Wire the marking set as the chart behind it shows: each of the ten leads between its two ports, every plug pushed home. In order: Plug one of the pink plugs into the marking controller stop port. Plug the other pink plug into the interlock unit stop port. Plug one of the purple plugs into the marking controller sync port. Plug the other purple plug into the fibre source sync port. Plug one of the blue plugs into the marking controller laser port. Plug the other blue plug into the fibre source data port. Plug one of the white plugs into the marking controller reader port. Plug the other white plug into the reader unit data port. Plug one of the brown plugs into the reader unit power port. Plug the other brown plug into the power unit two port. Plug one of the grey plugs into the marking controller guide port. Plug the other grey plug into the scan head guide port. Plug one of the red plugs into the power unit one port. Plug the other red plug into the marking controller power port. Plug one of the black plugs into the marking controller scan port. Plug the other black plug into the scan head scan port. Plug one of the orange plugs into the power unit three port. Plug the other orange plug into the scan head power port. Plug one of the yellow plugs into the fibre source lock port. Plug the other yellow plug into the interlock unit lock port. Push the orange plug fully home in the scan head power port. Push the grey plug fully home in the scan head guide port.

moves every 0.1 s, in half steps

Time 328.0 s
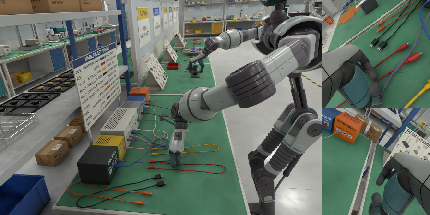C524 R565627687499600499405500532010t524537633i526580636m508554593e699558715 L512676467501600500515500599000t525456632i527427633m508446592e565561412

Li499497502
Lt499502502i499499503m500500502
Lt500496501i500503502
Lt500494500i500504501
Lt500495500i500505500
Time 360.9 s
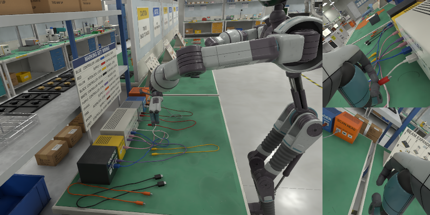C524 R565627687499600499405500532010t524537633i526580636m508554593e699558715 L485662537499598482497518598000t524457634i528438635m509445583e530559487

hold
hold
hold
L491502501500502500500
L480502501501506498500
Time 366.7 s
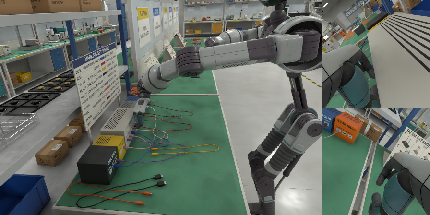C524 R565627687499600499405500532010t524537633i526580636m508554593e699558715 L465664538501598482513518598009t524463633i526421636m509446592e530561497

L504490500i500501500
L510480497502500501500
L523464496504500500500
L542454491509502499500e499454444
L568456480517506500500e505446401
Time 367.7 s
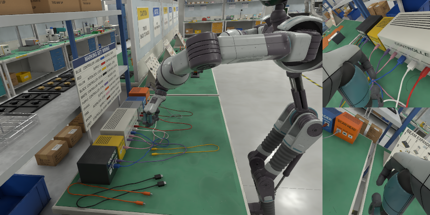C524 R565627687499600499405499531010t524537633i526580636m508554593e699557715 L483653522500600500550500587008t524463633i526422636m509446593e537543455

L490502412501574498500e560488367
L488500411500574500500e571508362
L491504410500574500500e582526361
L487502409502574501500e593524365
L487500409502574501500e595512381
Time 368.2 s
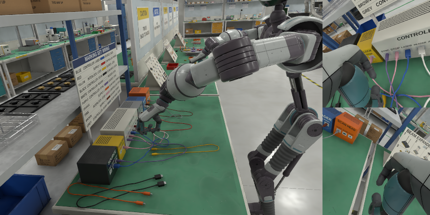C524 R565627687499600499405499531010t524537633i526580636m508554593e699558715 L480653498501600499595499531008t524463633i526422636m509446593e556545422

L487502410502574501500e596512394
L488502413502572501500e593514408
L489504416502570501500e578504430
L489502426502560501500
L487500441502548501500
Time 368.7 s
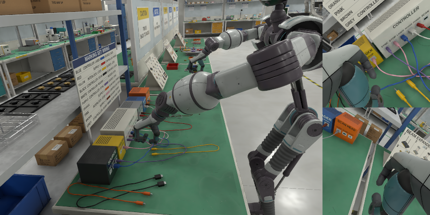C524 R565627687499600499405499531010t524537633i526580636m508554593e699557715 L478653477500600498596499472008t524463633i526422636m509446593e576545402

L492502451503540499500
L492500456503538499500
L491500458500536500500
L492502460500532500500
L493502463500530500500
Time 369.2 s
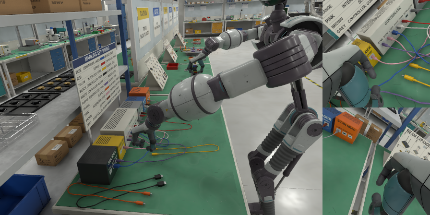C524 R565627687499600499405500532010t524537633i526580636m508554593e699557715 L476654467500600499584499445008t524463633i526422636m509446593e579542399

L495502464500532500500e519538484
L495500459500536500500e519552484
L495502453500540500500e515558489
L492500449500544500500e508554497
L492504445500550500500e496554505
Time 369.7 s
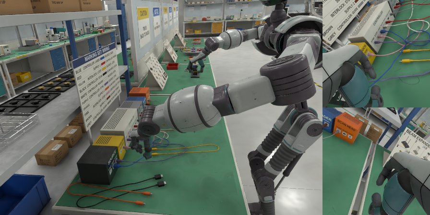C524 R565627687499600499405499532010t524537633i526580636m508554593e699557715 L474654455500600499558500418008t524463633i526422636m509446593e583554396

L492506434498560499500e481548516
L490504423498568499500e462538530
L487498419498572499500e443526544
L488504418499574497500e431524558
L490512418499576497500e421528574
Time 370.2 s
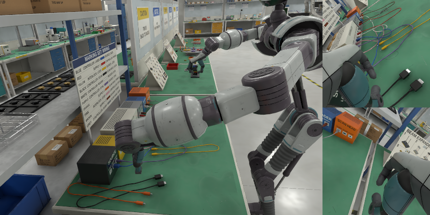C524 R565627687499600499405500532010t524537633i526580636m508554593e699557715 L472655437499600500506500400008t524463633i526422636m509446593e574564404

L490518423496572499500e416530585
L491544436496558499500e418540596
L493568452494544498500
L496568473494526498500
L497548490
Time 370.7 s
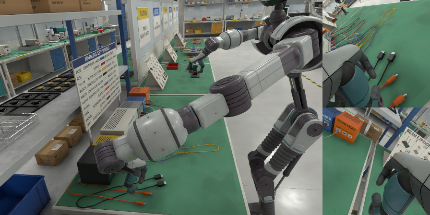C524 R565627687499600499405500532010t524537633i526580636m508554593e699557715 L471666422499600502461502408008t524463633i526422636m509446593e556576426

L499524497
hold
hold
hold
L499510502498500499500t500498500i500502500
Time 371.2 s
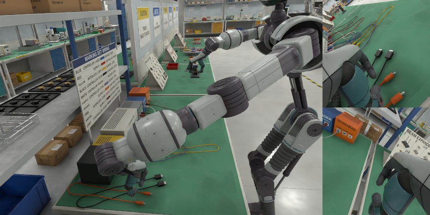C524 R565627687499600499405499532010t524537633i526580636m508554593e699557715 L471669422499600500460500408008t524463633i526422636m509446593e554578429

L499520504t500499499i500502499
L499526504t501495498i501505498m500500498
L498526506498500499500t500498500i500501500m499500500
L499520504t501497499i501503499m500500499
L499514504t500501501i500498501m500500501
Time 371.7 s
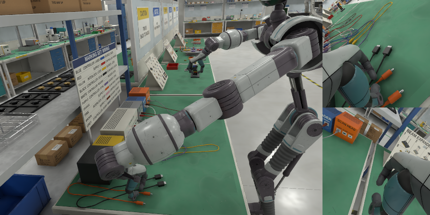C524 R565627687499600499405500532010t524537633i526580636m508554593e699557715 L470675423500600499460499408003t524459632i527425634m509446592e552582435

Lm500500501
Lt500501501
Li499497502
hold
Lt500498500i499499502
Lt500495500i500503501
Lt500495500
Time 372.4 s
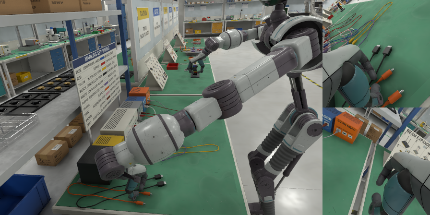C524 R565627687499600499405500532010t524537633i526580636m508554593e699557715 L470675423500600499460499408001t524458633i527426634m508446593e551582436

Lt500496500i500504501
Lt500497500i500499501
Lt500497500
Lt500497500
Lt500496500
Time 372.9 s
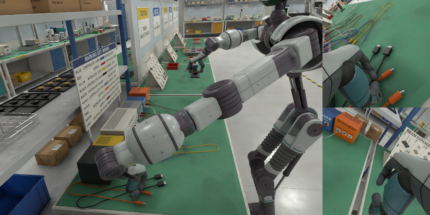C524 R565627687499600499405500532010t524537633i526580636m508554593e699557715 L470675423500600499460499408000t524453633i527427635m508446593e551582436

Lt500496500
Lt500496500
Lt500496500
Lt500496500
Lt500499500
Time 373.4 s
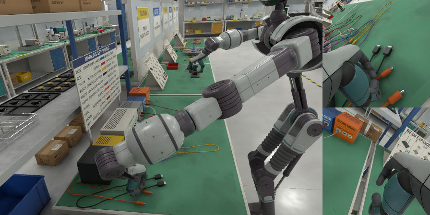C524 R565627687499600499405500532010t524537633i526580636m508554593e699557715 L470675423500600499460499408000t524447634i527427635m508446593e551582436

Lt501492495i501508497m500500498
Lt503484489i503517491m500501496
Lt505477484i505523486
Lm500500496
L499500497m500500496
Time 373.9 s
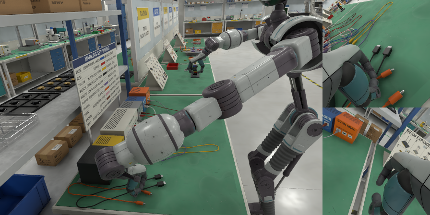C524 R565627687499600499405500532010t524537633i526580636m508554593e699557715 L470675423500600499460499408000t525445632i527429634m509447589e551582436

L499496497m500500496
L497486501501500498500m500500496
L496474505501498498500m500500496
L488468514500494500500m500500496
L480470522500488500500m500500497
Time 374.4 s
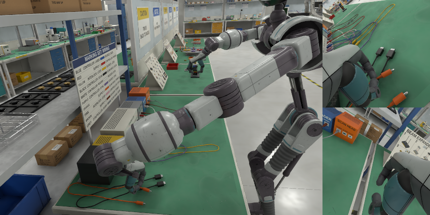C524 R565627687499600499405499531010t524537633i526580636m508554593e699557715 L469671424500600499462500407000t525445632i527429634m509446582e552579433

L469488533501480498500m500499497
L464506537501476498500
L468522532502482501500m500498498
L478530521499490502500
L491524511499496502500e473528571
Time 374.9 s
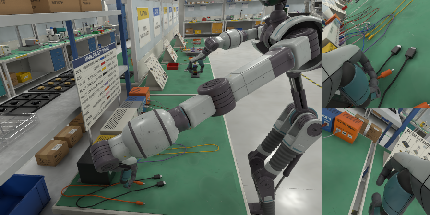C524 R565627687499600499405500532010t524537633i526580636m508554593e699557715 L462672432501600500476500403000t525445632i527429634m509444578e547583443

Le484514541
L502502501
hold
L500502500
hold
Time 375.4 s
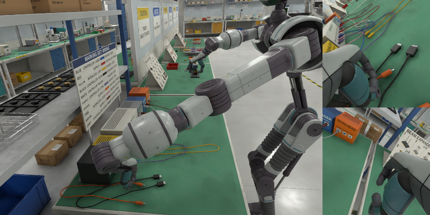C524 R565627687499600499405499532010t524537633i526580636m508554593e699557715 L461674432500600500477500403000t525445632i527429634m509444578e546584447

hold
hold
hold
Lt504479485i504521487
Lt502487490i503515491m500501503
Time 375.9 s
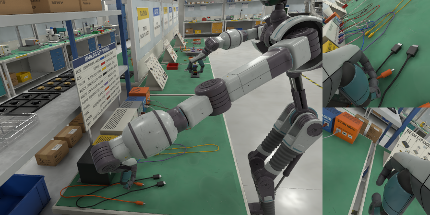C524 R565627687499600499405500532010t524537633i526580636m508554593e699557715 L461674433500600500477500403000t525445632i528429634m509444578e546584447

Lt500504498i500502498m500502509
Lt499517501i498493501m500501508
Lt500518501i499491501m500502510
Lt500516501i499490502m500502505
Lt500506501i499496501m500500505
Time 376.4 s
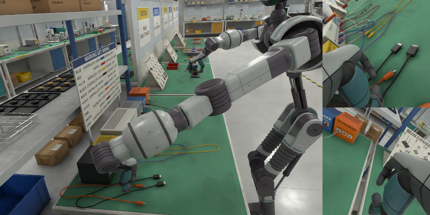C524 R565627687499600499405500532010t524537633i526580636m508554593e699557715 L461674433500600500477500403010t524464633i526420635m509447591e546584447

Lt500501500
Li500501500m500498502
Lt500499500
hold
L500498500e503496488
L500494500e508488475
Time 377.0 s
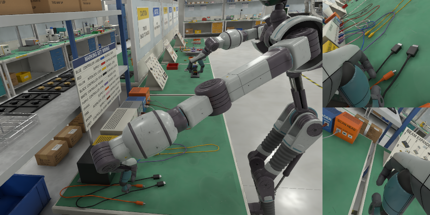C524 R565627687499600499405500532010t524537633i526580636m508554593e699557715 L461674433500600500477500403010t524464633i526420635m509446593e546584447

L501484498e509480461
L501476498e514476454
L500472500e515476457
L500474500e512478466
L500482500e506486481
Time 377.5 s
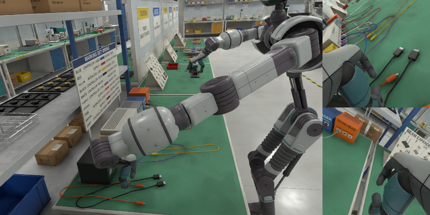C524 R565627687499600499405500532010t524537633i526580636m508554593e699557715 L461669433501600500477500403010t524463633i526420635m509446593e550578437

L500492500e503496493
Le501502498
hold
L501500498500498500500
L512500498500488500500
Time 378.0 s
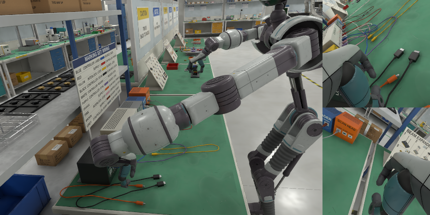C524 R565627687499600499405500532010t524537633i526580636m508554593e699557715 L461667433501600500477500403010t524463633i526420635m509446593e550578435

L525502497500476500500
L540502492502464501500
L551502492502454501500e596468379
L557502493504446501500e606464381
L562502495503440503500e616462389
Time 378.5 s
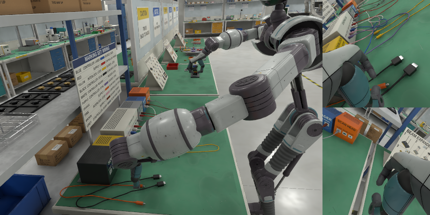C524 R565627687499600499405499531010t524537633i526580636m508554593e699557715 L471668431501600499511499401010t524463633i526420635m509446593e570570408

L567504495504436501500e619466402
L565500494504438501500e610464419
L558504495504448501500
L540500497503464503500
L522502500502480501500
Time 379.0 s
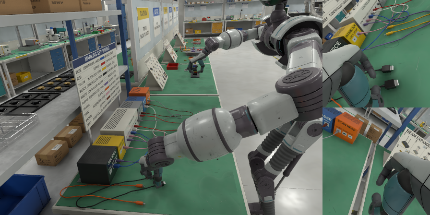C524 R565627687499600499405499532010t524537633i526580636m508554593e699557715 L486669430500600500555500417010t524463633i526420635m509446593e594563390

L508502501502492501500
hold
L501500498500500500500
hold
L500500500
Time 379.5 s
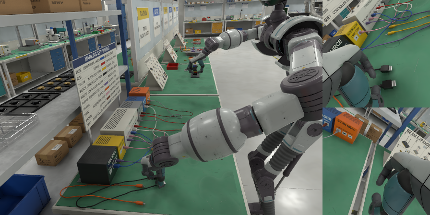C524 R565627687499600499405500532010t524537633i526580636m508554593e699557715 L487669430500600501558500419010t524463633i526420635m509446593e596562389

L500506500
L500514500
L502524501
L502528501
L500526500
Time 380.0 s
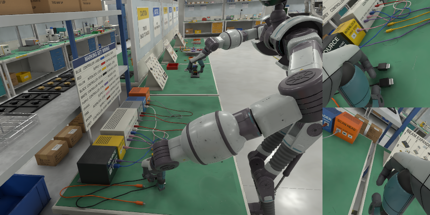C524 R565627687499600499405500532010t524537633i526580636m508554593e699557715 L487673430500600501558500419010t524463633i526420635m509446593e595564390

L500518500
L500510500
hold
hold
Lt500498500i500503500
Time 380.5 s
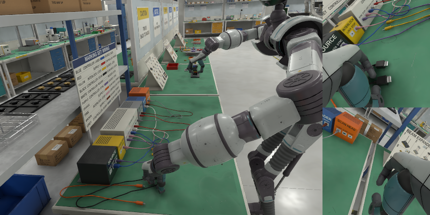C524 R565627687499600499405500532010t524537633i526580636m508554593e699557715 L487675430500600501558500419010t524463633i526420635m509446593e595565390

Lt500496500i500504500
Li501504501
Lt500497500i501504501
Lt500497500i501504501
Lt500497500i500505500
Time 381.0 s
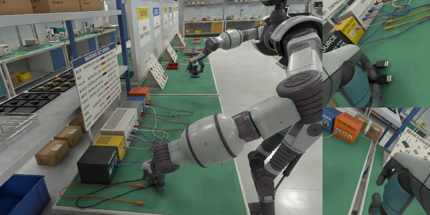C524 R565627687499600499405500532010t524537633i526580636m508554593e699557715 L487675430500600501558500419003t524459633i527426635m509446593e595565390

Lt500497500i500505500
Lt500496500i500505500
Lt500496500i501505500
Lt500496500
Lt500496499i500500501
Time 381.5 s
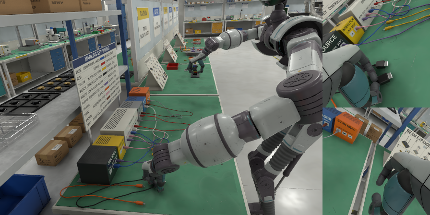C524 R565627687499600499405500532010t524537633i526580636m508554593e699557715 L487675430500600501558500419000t524455634i528433635m509446593e595565390

Lt500498498i500502499
Lt500496497i500505498m500500496
Lt501494497i501507497
L500498500m500500496
L500490500m500500496
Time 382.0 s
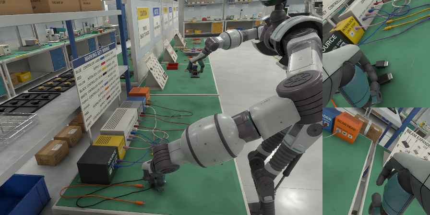C524 R565627687499600499405500532010t524537633i526580636m508554593e699557715 L487675430500600501558500419000t524454633i528434635m509445589e595565390

L500474500498498499500m500500496
L500456500m500500496
L504438506500498500500t501493497m500500496
L514426519501494498500e531466482
L528426537501486498500i501506497m500500496
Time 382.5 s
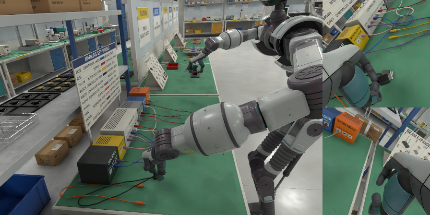C524 R565627687499600499405500532010t524537633i526580636m508554593e699557715 L489661433501600500562500421000t524453633i528434635m509445583e599560387

L549446561500474500500
L564468577500468500500m500499497
L564480582500468500500
L559484578502470501500
L558490575503472499500
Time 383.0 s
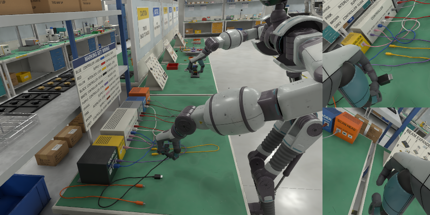C524 R565627687499600499405500532010t524537633i526580636m508554593e699557715 L504653452500600500580499440000t524453633i528434635m509444579e612555382

L557488573503470499500
L558488575501470498500
L562488581500468500500
L562486587500464500500
L557486594500458500500
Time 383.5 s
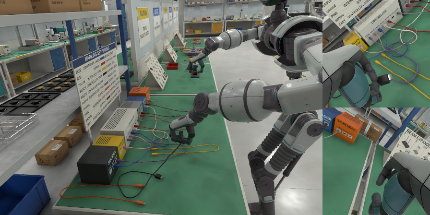C524 R565627687499600499405500532010t524537633i526580636m508554593e699557715 L520650473501600500594499466000t524453633i528434635m509444579e615555381

L547488599500450500500
L527494604502442501500
L506498602502436501500e366536565
L486502598500434500500
L472504592498432499500
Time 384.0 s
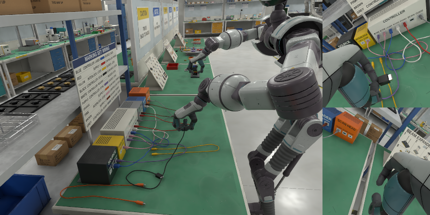C524 R565627687499600499405500532010t524537633i526580636m508554593e699558715 L523649498500600502598500519000t524453633i528434635m509444579e589563393

L460508588499432497500
L454510583499432497500e361538631
L450510581499432497500e376532637
L448510580496432499500e392536640
L448512580497432497500e409540640
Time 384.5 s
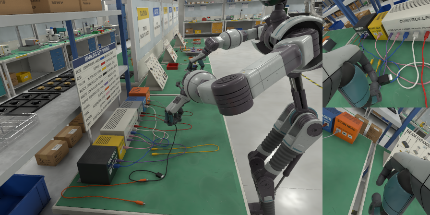C524 R565627687499600500405500532010t524537633i526580636m508554593e699557715 L511651519500600502569499572000t524453633i528434635m509444579e556574425

L448512580499432497500e415514641
L446512580498432499500e419482642
L446510580498434499500e427462643
L444514579498436499500e439458641
L442518574500438500500e452456636
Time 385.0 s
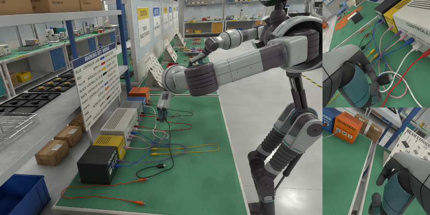C524 R565627687499600500405500532010t524537633i526580636m508554593e699558715 L499654537500600501522499598000t524453633i528434635m509444579e537570460

L443526557500452500500e468472612
L448530539500470500500e485496580
L464528520500486500500
L478520506
L490510498
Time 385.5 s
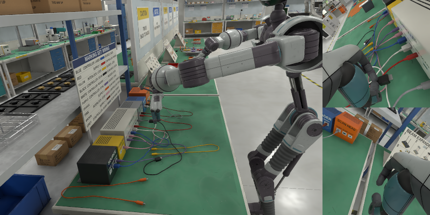C524 R565627687499600499405500532010t524537633i526580636m508554593e699557715 L487661547500600500496500600000t524453633i528434635m509444579e533569480

L498504499
hold
hold
hold
L491502501501500503500
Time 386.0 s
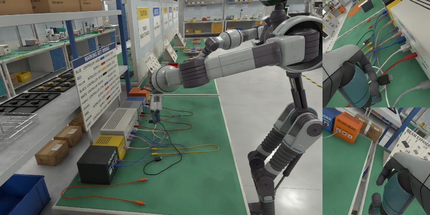C524 R565627687499600499405500532010t524537633i526580636m508554593e699557715 L487661547500600500497500600000t524453633i528434635m509444579e533569480

L478504500501498503500
L465508501501498503500
L455512504500498504500
L457512506
L464510505500500504500
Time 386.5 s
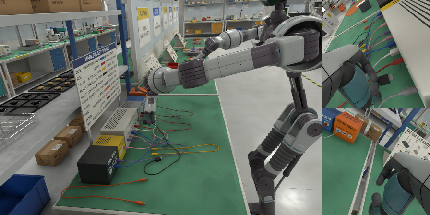C524 R565627687499600499405500532010t524537633i526580636m508554593e699557715 L478664547497600501495499600000t524453633i528434635m509444579e532571484

L473506502500500504500e498496514
L485504500
L494500500
hold
hold
hold
